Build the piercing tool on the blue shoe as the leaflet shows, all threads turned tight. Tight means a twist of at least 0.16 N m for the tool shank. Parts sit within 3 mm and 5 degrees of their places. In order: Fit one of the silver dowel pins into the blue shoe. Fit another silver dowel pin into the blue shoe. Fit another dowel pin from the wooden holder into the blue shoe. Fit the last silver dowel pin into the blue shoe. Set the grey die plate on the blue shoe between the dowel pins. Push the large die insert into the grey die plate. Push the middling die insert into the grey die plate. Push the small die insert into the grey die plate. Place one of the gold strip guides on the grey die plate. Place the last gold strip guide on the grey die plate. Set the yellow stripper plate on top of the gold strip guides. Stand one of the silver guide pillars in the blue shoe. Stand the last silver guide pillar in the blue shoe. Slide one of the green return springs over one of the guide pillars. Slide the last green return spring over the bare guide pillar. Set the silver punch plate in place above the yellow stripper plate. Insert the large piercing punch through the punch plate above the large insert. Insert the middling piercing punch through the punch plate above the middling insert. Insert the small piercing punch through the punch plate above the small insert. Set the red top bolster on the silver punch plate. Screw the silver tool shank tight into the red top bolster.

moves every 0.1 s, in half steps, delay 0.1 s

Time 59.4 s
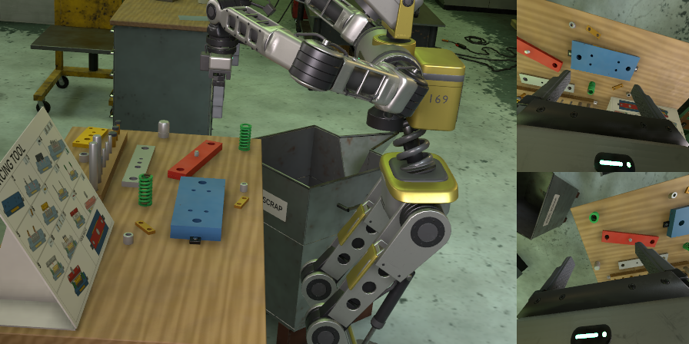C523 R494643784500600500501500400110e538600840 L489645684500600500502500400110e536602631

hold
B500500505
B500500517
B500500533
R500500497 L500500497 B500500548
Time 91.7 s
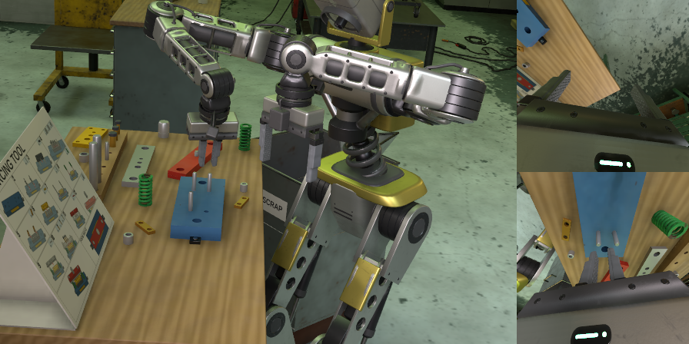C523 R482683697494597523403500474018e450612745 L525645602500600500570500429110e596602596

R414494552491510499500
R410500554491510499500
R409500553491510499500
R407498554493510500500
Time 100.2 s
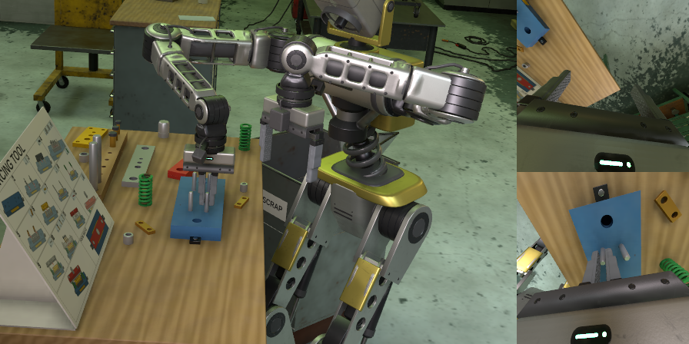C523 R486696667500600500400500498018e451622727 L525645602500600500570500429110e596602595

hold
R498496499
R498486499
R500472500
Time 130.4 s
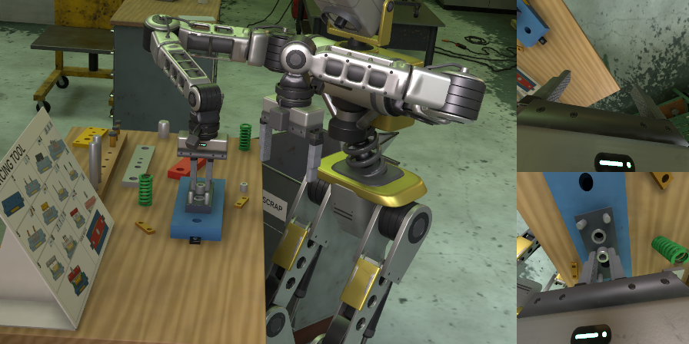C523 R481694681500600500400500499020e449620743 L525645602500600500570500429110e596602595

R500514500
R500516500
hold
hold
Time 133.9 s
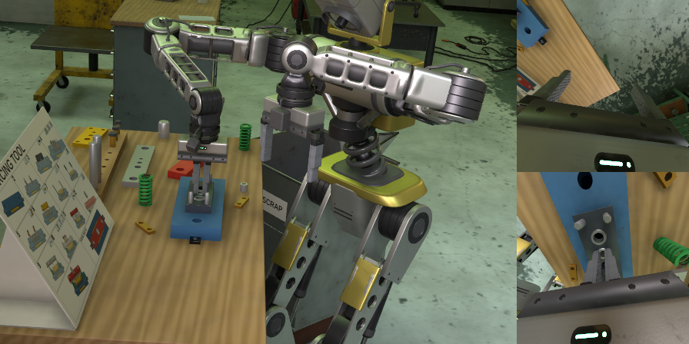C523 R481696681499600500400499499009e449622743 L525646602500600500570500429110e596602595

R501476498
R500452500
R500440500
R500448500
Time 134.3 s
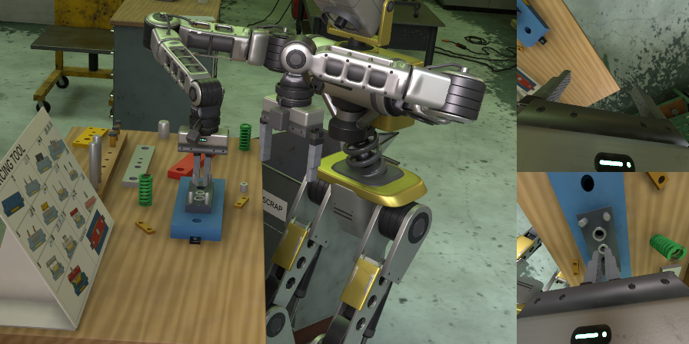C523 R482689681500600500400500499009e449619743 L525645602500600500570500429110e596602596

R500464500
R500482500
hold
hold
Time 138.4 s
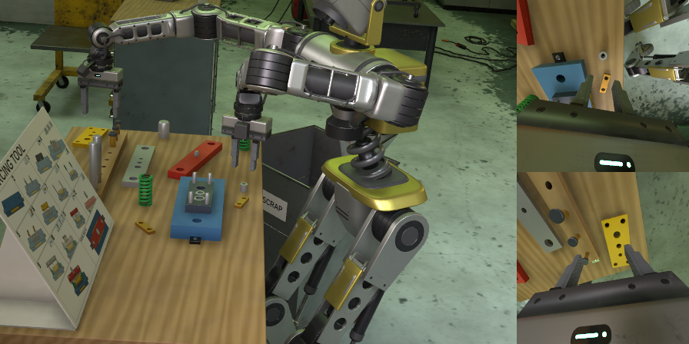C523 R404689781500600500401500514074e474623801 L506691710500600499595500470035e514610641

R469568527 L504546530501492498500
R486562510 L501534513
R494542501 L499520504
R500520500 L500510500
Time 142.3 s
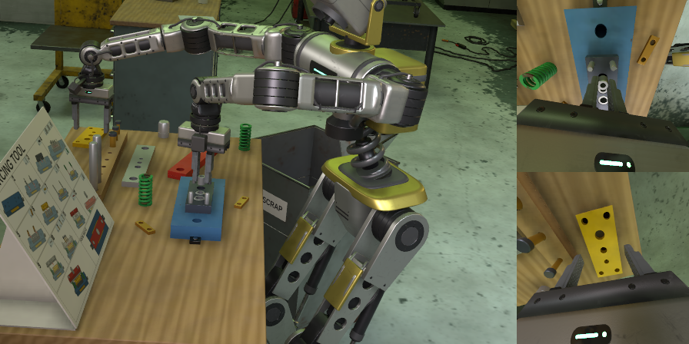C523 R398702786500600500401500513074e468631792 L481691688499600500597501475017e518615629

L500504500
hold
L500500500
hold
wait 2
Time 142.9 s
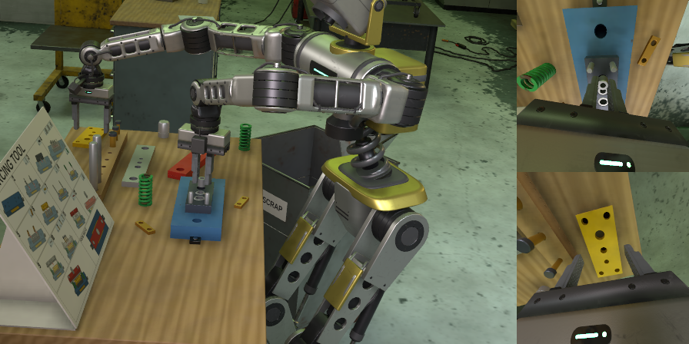C523 R398702786500600500401500513074e468631792 L481692688500600500597500475017e518615629

L500502500
L500504497
L500508497
L498508499
L500508500
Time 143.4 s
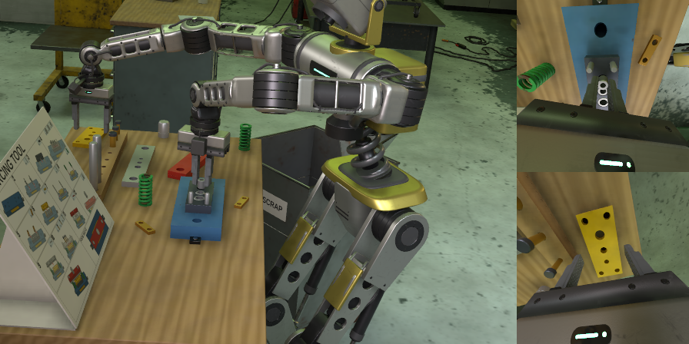C523 R398702786500600500401500513074e468631792 L481694687500600500597500475017e518616629

L500508500
L500510500
L500512500
L500512500
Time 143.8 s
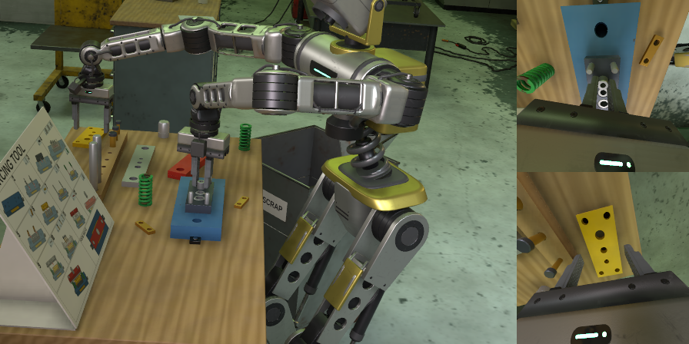C523 R398702786500600500401500513074e468631792 L481694687500600500597500475017e517617629

hold
hold
hold
L500506500500500500510
L500502500500500500506
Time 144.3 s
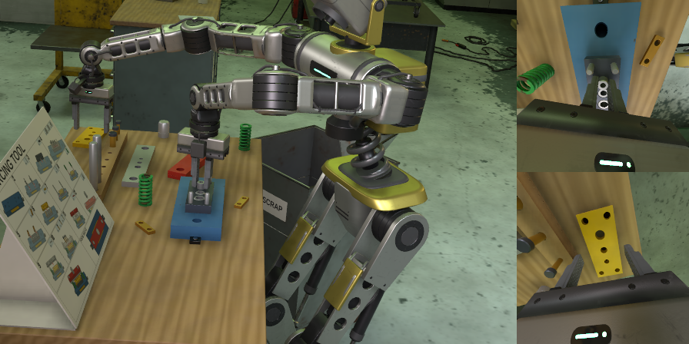C523 R398702786500600500401500513074e468631792 L481695687499600500597501475017e517617629

hold
L502496501
L502484501
L500472500
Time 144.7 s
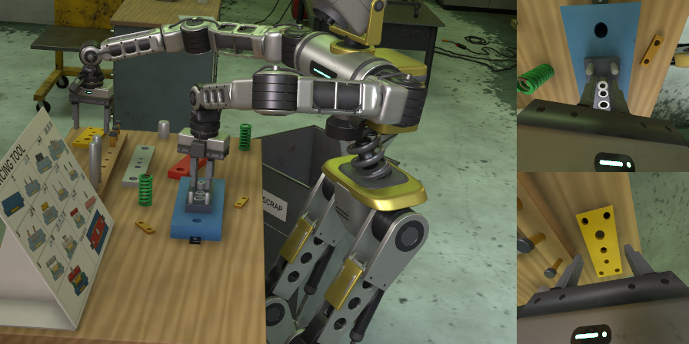C523 R398702786500600500401500513074e468631792 L481695687499600500597501475023e517617629

L500476500
hold
hold
L500500500500500500484
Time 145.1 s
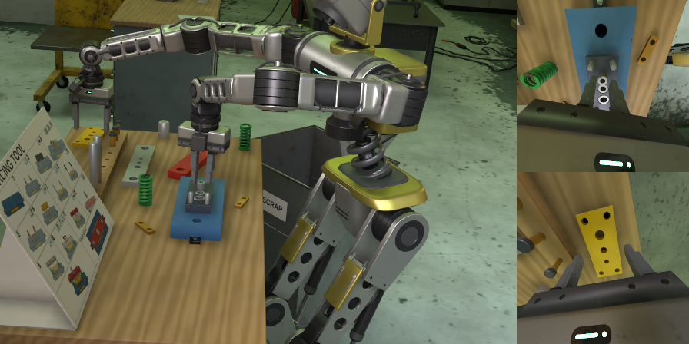C523 R398702786500600500401500513074e468631792 L481691687499600500597501475023e518615628

hold
hold
hold
L500502500
L500510500
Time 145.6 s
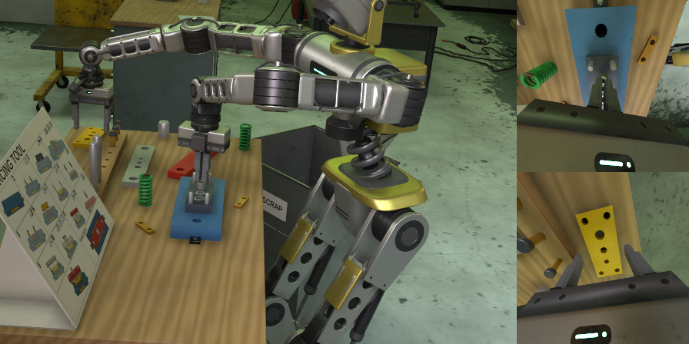C523 R398702786500600500401500513074e468631792 L481691687499600500597501475005e518615628

L503520500
L503524500
L504532498
L505538496
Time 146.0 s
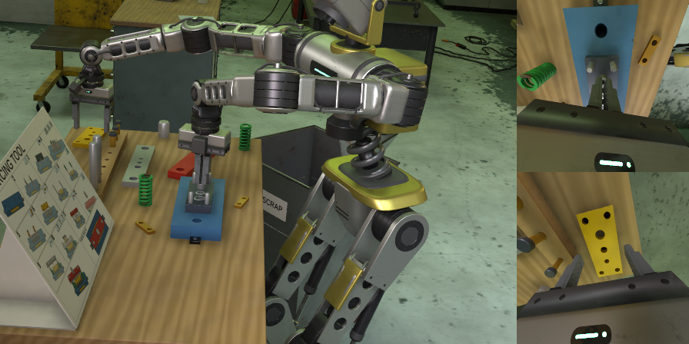C523 R398702786500600500401500513074e468631792 L481693687499600500597501475005e518616628

L508538496
L508538496
L508540496
L505542496
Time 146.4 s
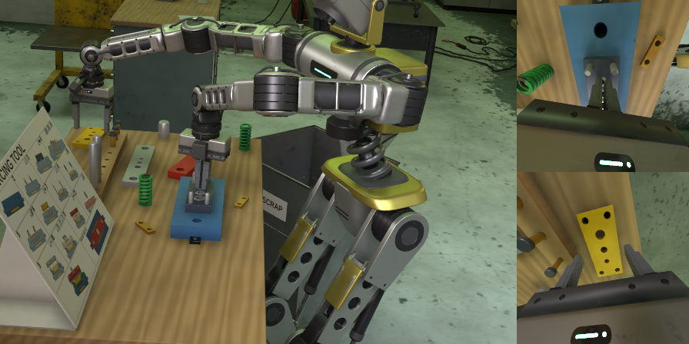C523 R398702786500600500401500513074e468631792 L482696687498600501597502475004e518617628

hold
hold
L504522498
L500504500
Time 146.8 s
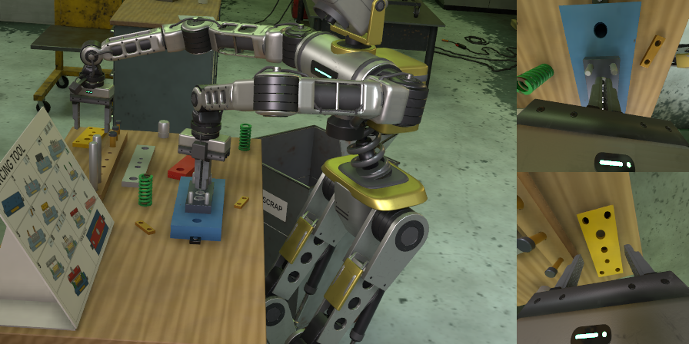C523 R398702786500600500401499513074e468631792 L482696687498600500597502475005e517618629

L500490500
L502476501
L511452505500502500500
L525440510
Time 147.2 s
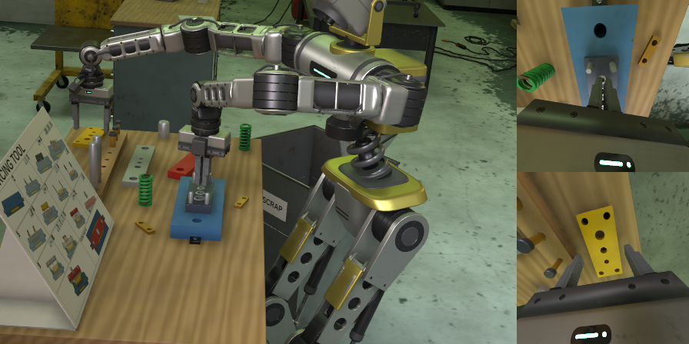C523 R398702786500600500401500513074e468631792 L482692688499600500597501475005e518617628

L553458523500504500500e508460499
L580486532500506500500
L591510535500508500500
L584526533501508498529
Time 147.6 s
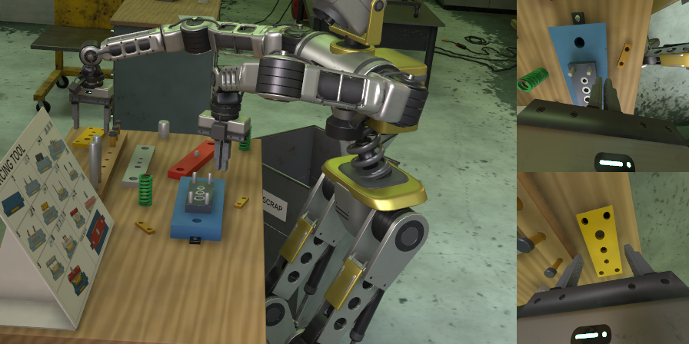C523 R398702786500600500401500513074e468631792 L495685693499600500596501472005e519609628

L561552524
L534572514
L514568505
L504552501500502500500
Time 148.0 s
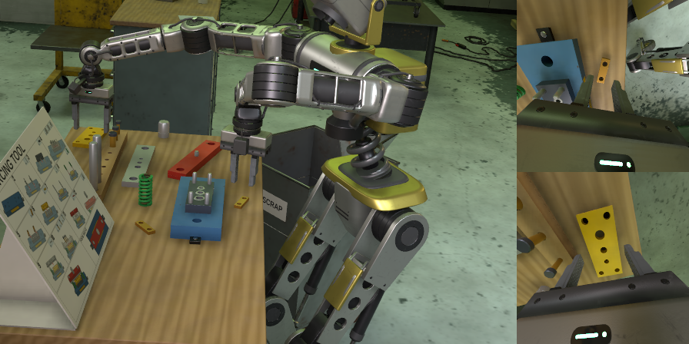C523 R398702786500600500401500513074e468631792 L506697697500600500595500469034e517613631

L500532500
L500518500
L499508502
L500504500
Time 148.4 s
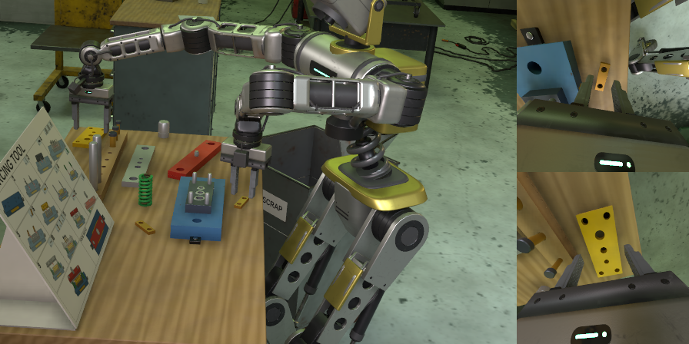C523 R398702786500600500401500513074e468631792 L506703697500600500595500468034e516618632

hold
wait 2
L498508499
L496516499
L497520500
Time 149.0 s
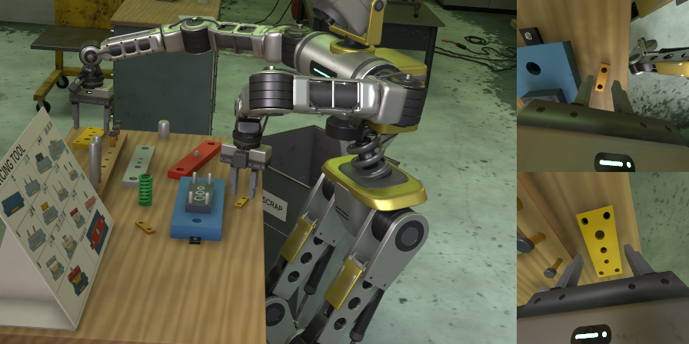C523 R398702786500600500401500513074e468631792 L506704697500600500595500468034e516618632

L497520500500498500500
L500514500
L500508500
L500504500
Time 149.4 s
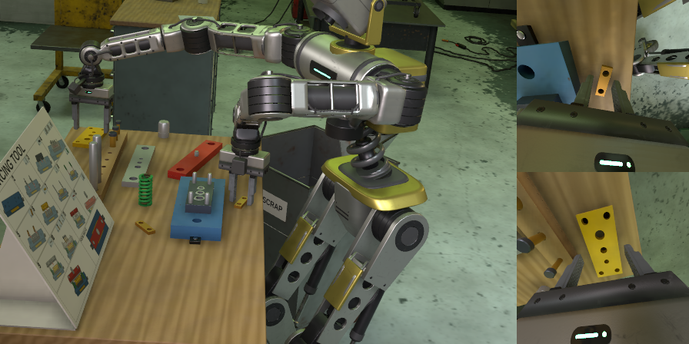C523 R398702786500600500401500513074e468631792 L505708697500600500595500469034e515621633

L500504500
hold
hold
L500500500500500500475
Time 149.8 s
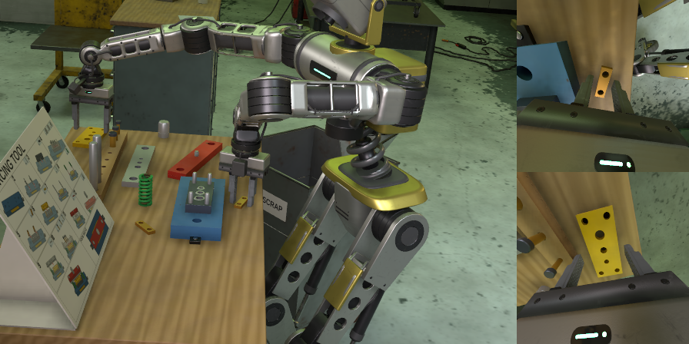C523 R398702786500600500401500513074e468631792 L505708697500600500595500469034e515621633

hold
hold
hold
L500498500
L500486500
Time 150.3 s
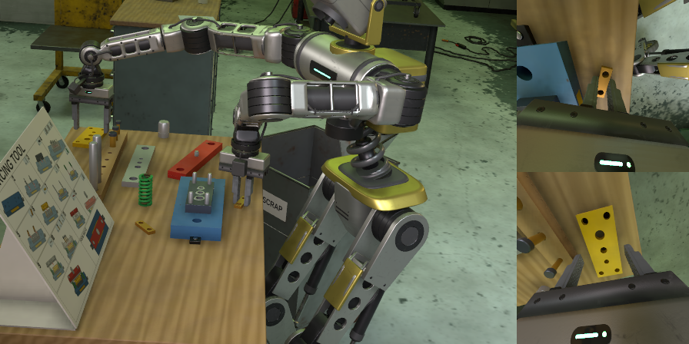C523 R398702786500600500401500513074e468631792 L506708697500600500595500469017e515621633

L500470500
L500446500
L498424499498502499500
L491416499498512499500
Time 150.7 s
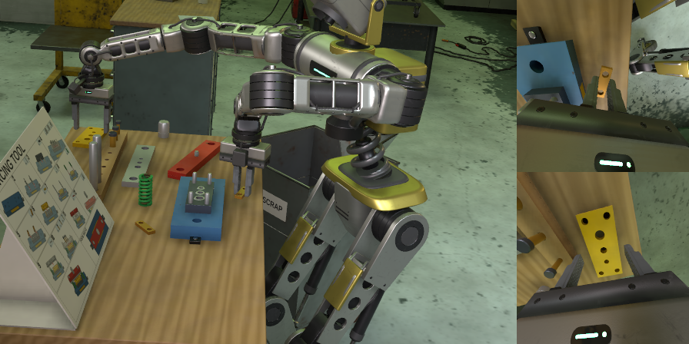C523 R398702786500600500401500513074e468631792 L505700697500600500595500469017e516618632

L484424498500522500500
L478450499500532500500
L475476497500536500500e503488500
L475490497500538500500
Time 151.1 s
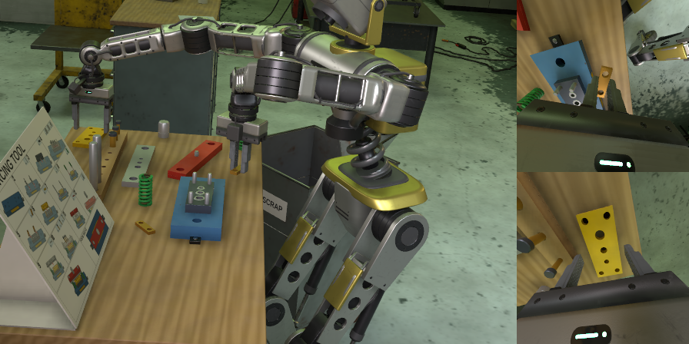C523 R398702786500600500401500513074e468631792 L502686697500600500588500452017e518610630

L475494497500538500500
L474494499500538500500
L474492499500538500500
L475492497500538500500
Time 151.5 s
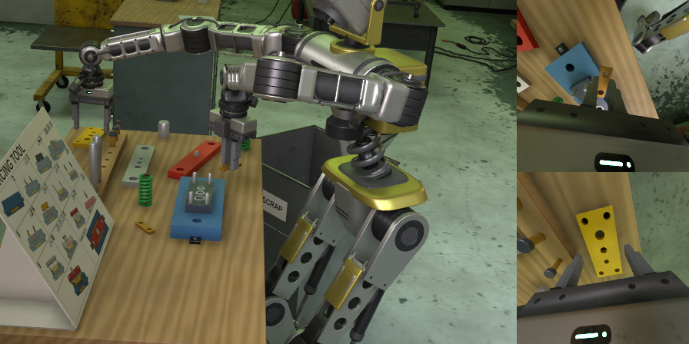C523 R398702786500600500401500513074e468631792 L496685696500600500571500430017e518610630

L475492497500538500500
L475492497500538500500
L474492499499538502500
L474492499499538502500
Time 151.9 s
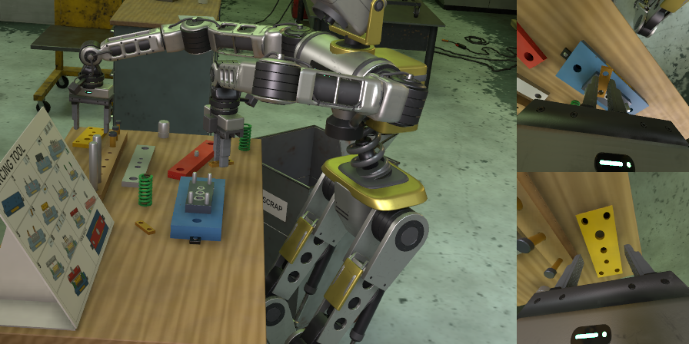C523 R398702786500600500401500513074e468631792 L491683695500600500549500413017e518611630

L475492497500538500500
L475492497500538500500
L475492497500536500500
L475494497500536500500
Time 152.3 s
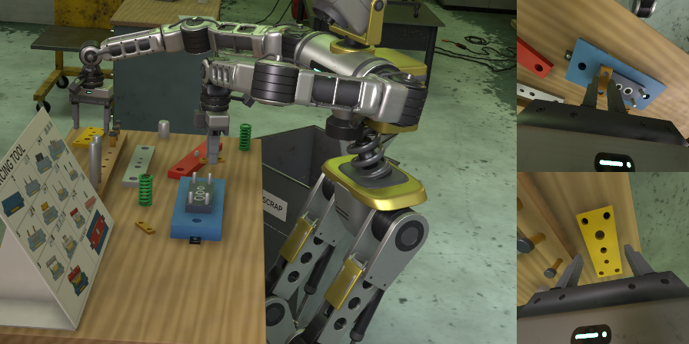C523 R398702786500600500401500513074e468631792 L486681695500600500523500403017e517612631

L478500497500532500500
L484518498500522500500
L491534499500512500500
L497534500500506500500
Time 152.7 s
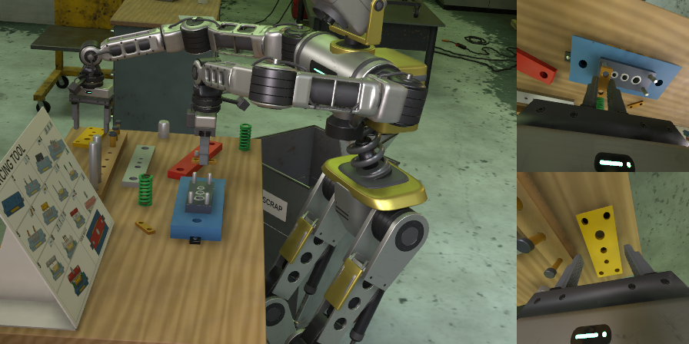C523 R398702786500600500401500513074e468631792 L482684695500600500503500400017e516614633

L497520500
L500508500
L500504500
hold
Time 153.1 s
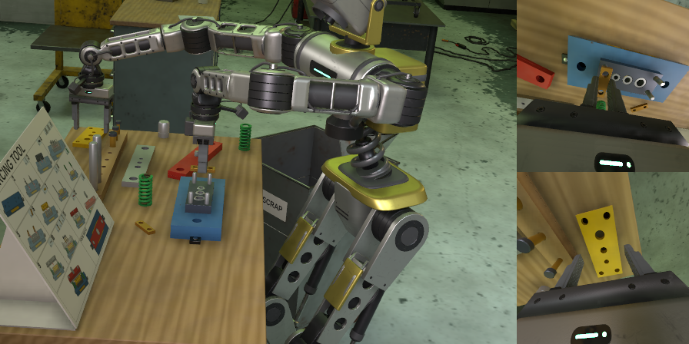C523 R398702786500600500401500513074e468631792 L481687695500600500501500400017e516617633

L500500500
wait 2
L500500500
L500504500
L500508500502500501500
L500510500
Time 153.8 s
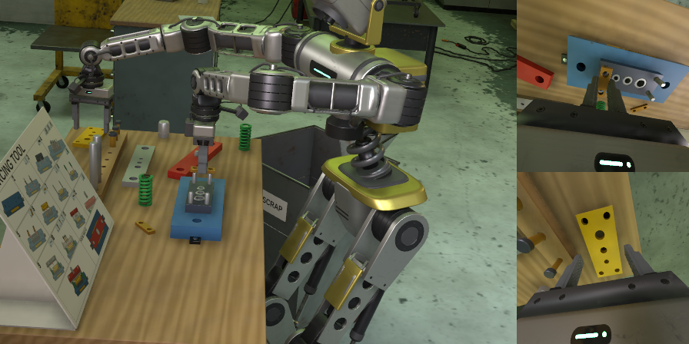C523 R398702786500600500401500513074e468631792 L481688695500600500501500400017e516618633

L500512500
L500512500
L500512500
L500510500
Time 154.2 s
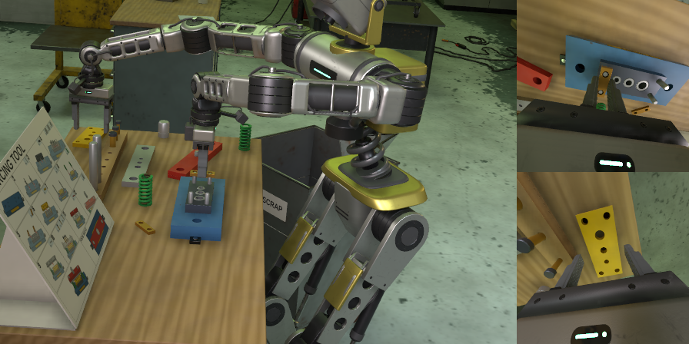C523 R398702786500600500401500513074e468631792 L481691695499600500501500400017e515619633

L502510501
L502512501
L500512500
L500512500
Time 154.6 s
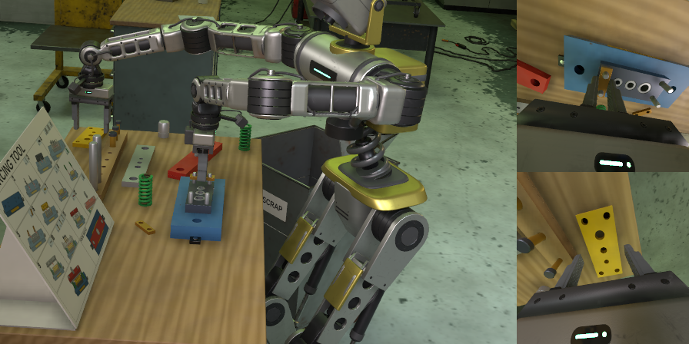C523 R398702786500600500401500513074e468631792 L481693695499600500501500400017e515620633

L500512500
L500512500
L500508500
hold
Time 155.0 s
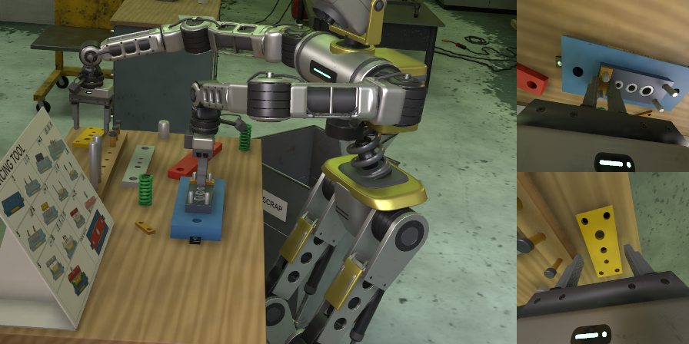C523 R398702786500600500401500513074e468631792 L481695695500600500501500400017e515622633

hold
L500500500
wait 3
L500500500500500500511
hold
hold
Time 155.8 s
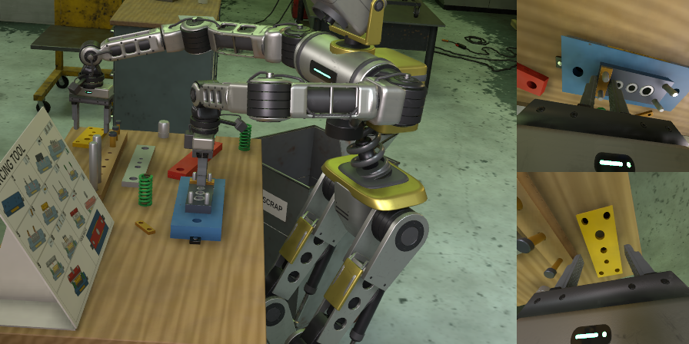C523 R398702786500600500401500513074e468631792 L481695695500600500501500400028e515622633

hold
L500496500
L500486500
L496472495500498500500
L488454482500492500500
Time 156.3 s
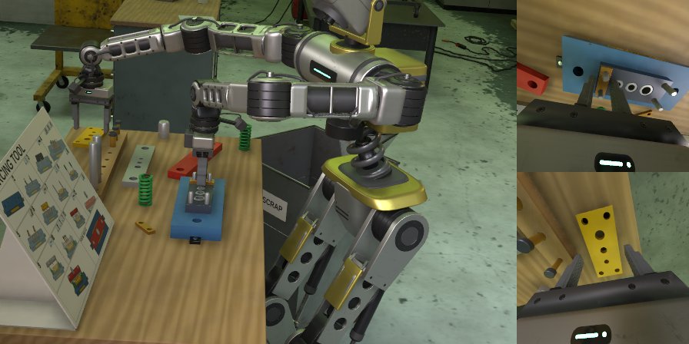C523 R398702786500600500401500513074e468631792 L481694695500600500501500400028e515621633

L477452464500484500500
L461470445500474500500
L449490430498466499500
L445498422500462500500
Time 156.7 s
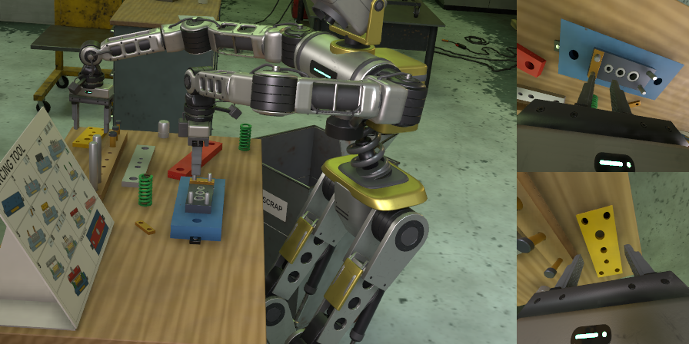C523 R398702786500600500401500513074e468631792 L476686688499600500513500401028e517617629

L445500422500462500500
L446500420500464500500
L445502422500464500540
L445508422500462500540
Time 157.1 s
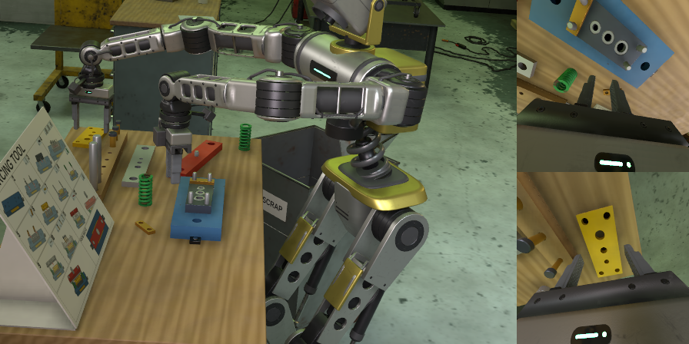C523 R398702786500600500401500513074e468631792 L465685671500600500539500408028e519619625

L451526431498466499535
L464556450497476500500
L479574471499488502500
L491566489
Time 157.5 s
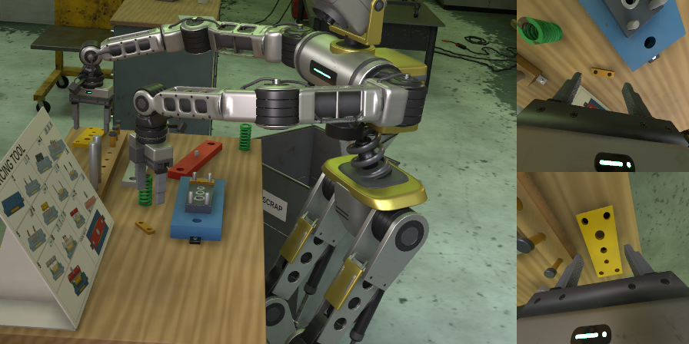C523 R398702786500600500401500513074e468631792 L455691657501600500560500420074e518624626

L498548499
L500528503499500502500
L500514500
L500506500
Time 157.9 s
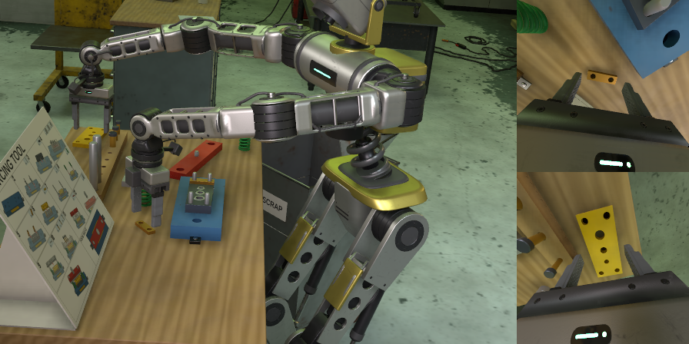C523 R398702786500600500401500513074e468631792 L454702655500600500561500421074e518630627

hold
hold
hold
L498506499501498498500
L497514500
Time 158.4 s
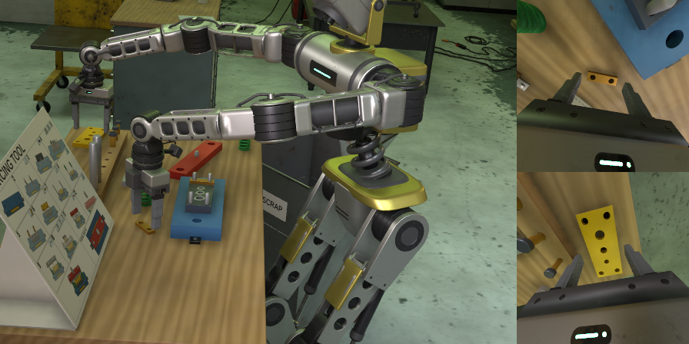C523 R398702786500600500401500513074e468631792 L454703655500600500561500421074e518630627

L497520500500498500500
L500520500
L500514500
L500510500
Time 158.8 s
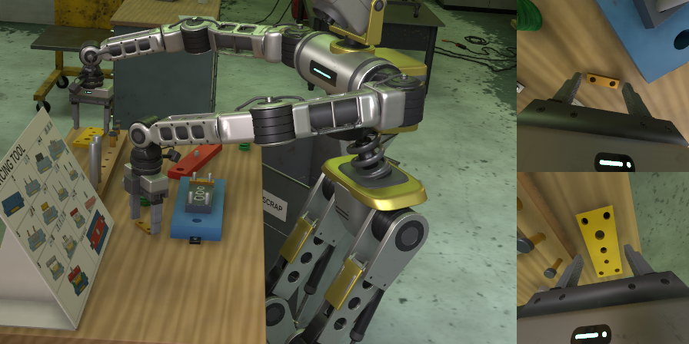C523 R398702786500600500401500513074e468631792 L453707655500600500563500422074e517632628

hold
hold
L500500500500500500472
hold
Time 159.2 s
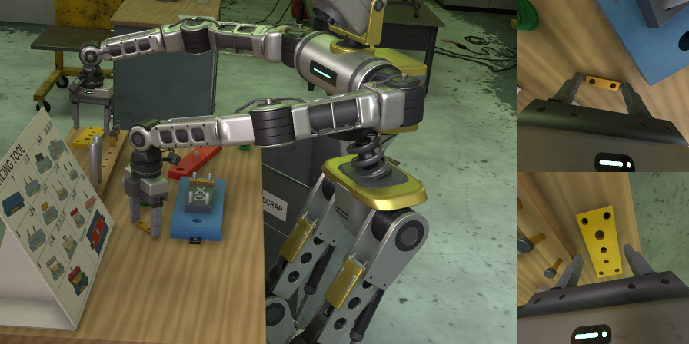C523 R398702786500600500401500513074e468631792 L453708655500600500563500422074e517633629

hold
hold
L500498500
L500488500
L500472500
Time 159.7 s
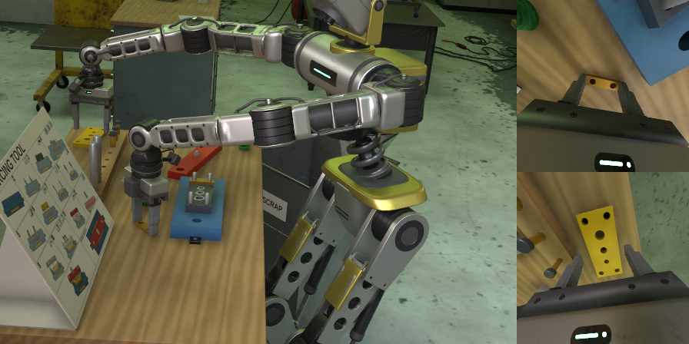C523 R398702786500600500401500513074e468631792 L453708655500600500563500422057e517633629

L503444502500496500500
L509424504500490500500
L523430509500478500500
L537448514501468498500e514458473
